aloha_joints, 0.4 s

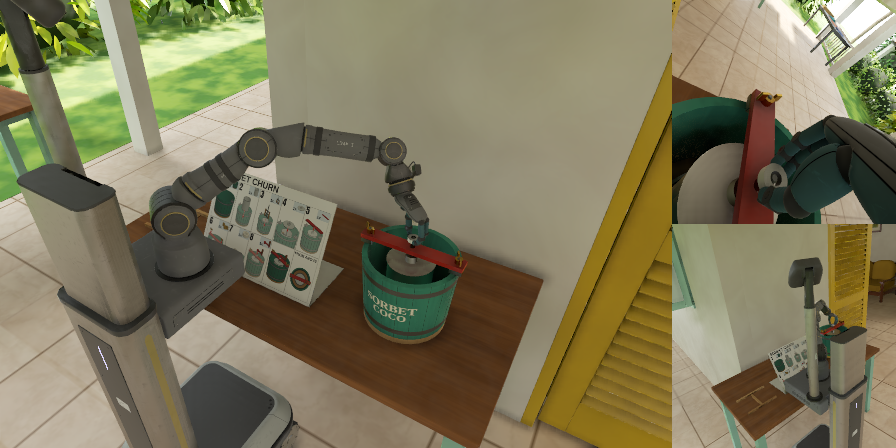R joints 37 51 -29 52 -12 65 70, 357 -507 985, 1 0 -100, -49 -87 -1, 20, tips 13 21 104, 18 54 106, 3 53 105. Torso joints 523. Base. Camera -539 -833 1700, 69 43 -59, 53 -85 1
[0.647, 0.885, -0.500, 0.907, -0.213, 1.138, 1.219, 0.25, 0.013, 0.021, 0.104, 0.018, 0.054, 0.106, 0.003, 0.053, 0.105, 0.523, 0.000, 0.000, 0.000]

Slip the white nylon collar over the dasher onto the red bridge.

[0.639, 0.890, -0.502, 0.936, -0.215, 1.108, 1.235, 0.06, 0.014, 0.035, 0.101, 0.017, 0.043, 0.103, 0.004, 0.048, 0.104, 0.524, 0.000, 0.000, 0.000]
